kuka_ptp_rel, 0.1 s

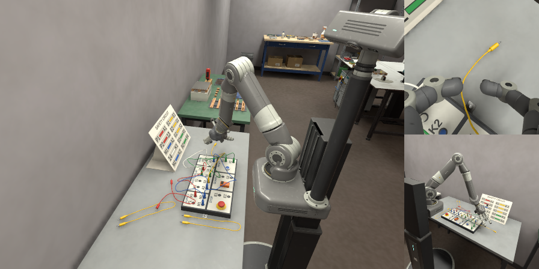R joints 31 36 -23 126 -2 -16 112, 387 -479 979, 23 -53 -82, -85 -52 10, 23, tips 0 -24 158, 30 123 158, 0 22 160, -30 124 157. Torso joints 874. Base. Camera 303 886 1844, 10 -85 -51, -99 -13 2

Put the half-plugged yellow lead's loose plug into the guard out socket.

PTP_REL {A1 -3.16, A2 2.55, A3 -2.94, A4 -1.53, A5 4.44, A6 0.60, A7 1.03}
